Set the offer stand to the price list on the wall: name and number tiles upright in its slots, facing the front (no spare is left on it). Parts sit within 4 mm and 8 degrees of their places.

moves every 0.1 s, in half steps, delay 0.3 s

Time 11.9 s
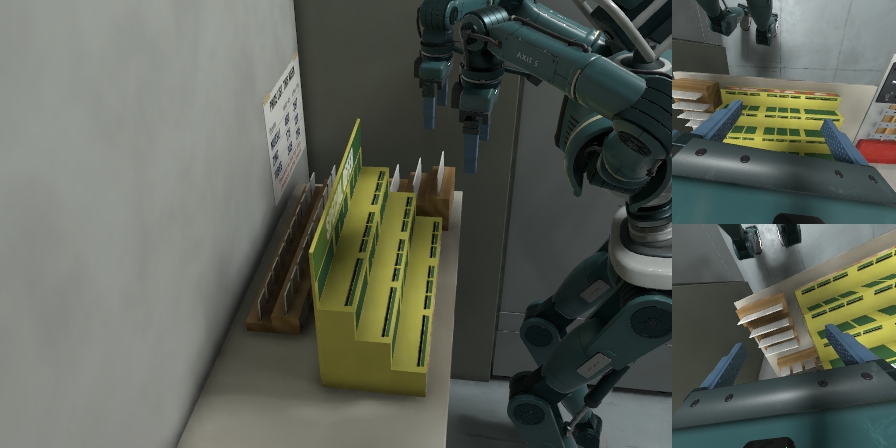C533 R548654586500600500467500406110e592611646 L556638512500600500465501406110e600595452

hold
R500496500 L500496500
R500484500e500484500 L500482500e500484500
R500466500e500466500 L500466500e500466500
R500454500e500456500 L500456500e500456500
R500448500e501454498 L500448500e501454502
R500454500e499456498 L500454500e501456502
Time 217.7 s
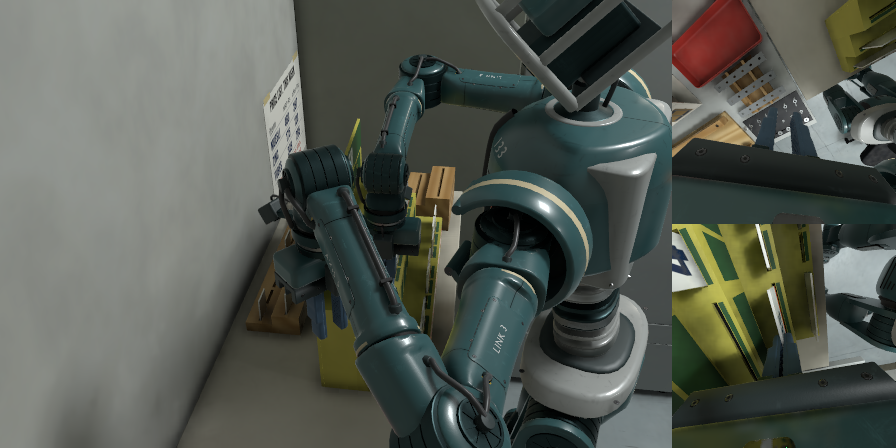C533 R514682479499600495598500482002e537620553 L494641411500600500583500555020e521621350

R501502502
R501508502
R501510502501498502500
R501508504
R501506504
R501508502
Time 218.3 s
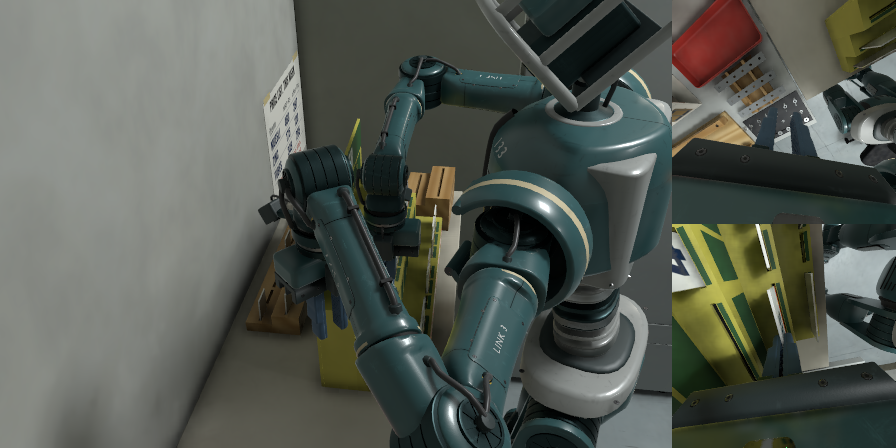C533 R514683479499600495598500482002e537621554 L494641411500600500583500555020e521621350

R498508501502500499500
R498508499504500499500
R499510498506500498500
R499512498506500500500
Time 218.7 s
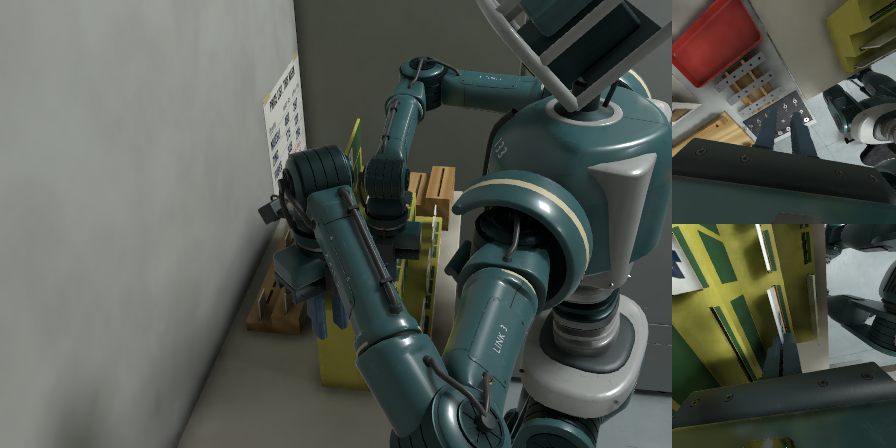C533 R514685479499600495598501482002e537622554 L494641411500600500583500555020e521621350

R499510498
R500510500502500499500
R500512500
R500510500
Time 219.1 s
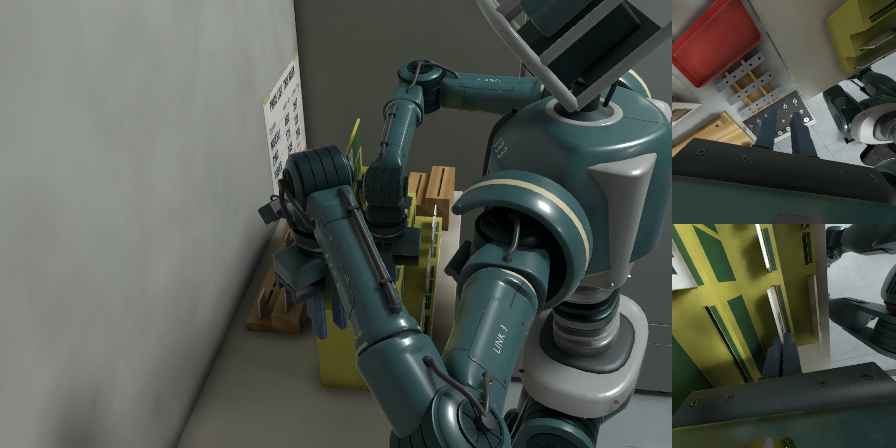C533 R514687479499600499598501482002e536622551 L494641411500600500583500555020e521621350

R500500500
hold
hold
hold
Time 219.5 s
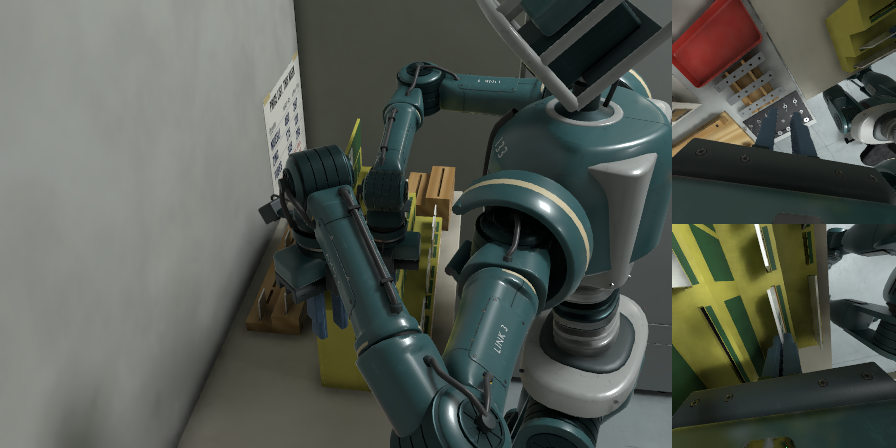C533 R514688479499600500598501482002e536623551 L494641411500600500583500555020e521621350

hold
hold
R500500500500500500518
hold
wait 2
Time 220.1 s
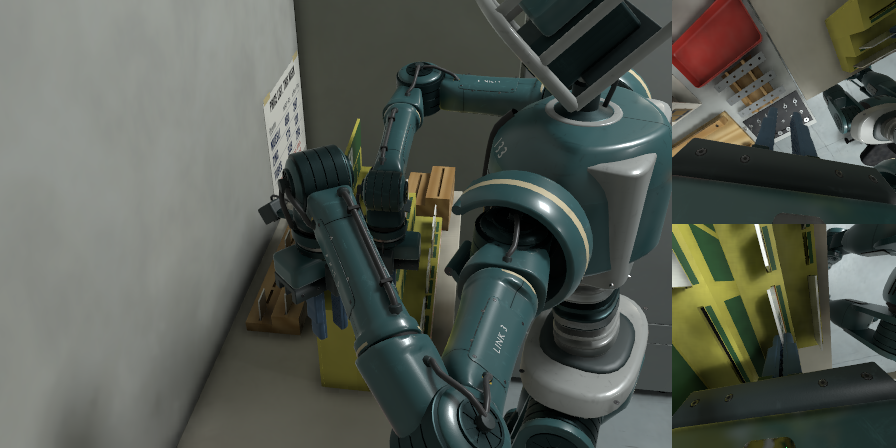C533 R514688479500600500598500482002e536623551 L494641411500600500583500555020e521621350

hold
hold
R500492500
R501470502
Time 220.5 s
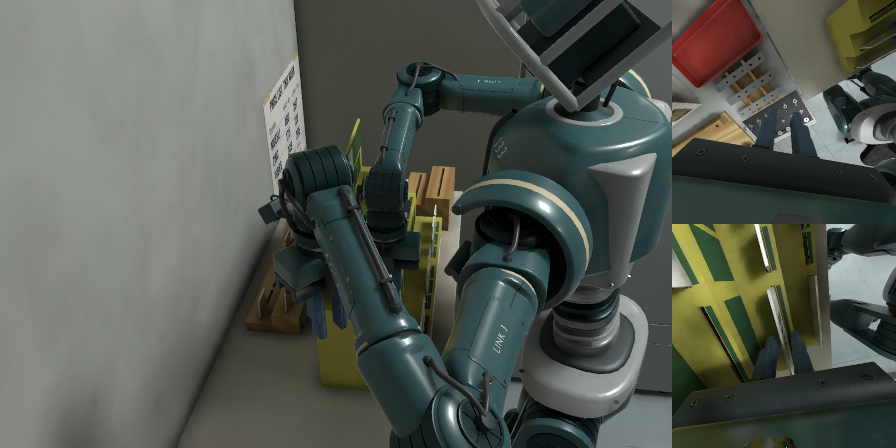C533 R514688479499600500598501482020e536623551 L494641411500600500583500555020e521621350

R503454518500502500500
R513454559500504500500
R523462600500506500500
R527474621499508498500
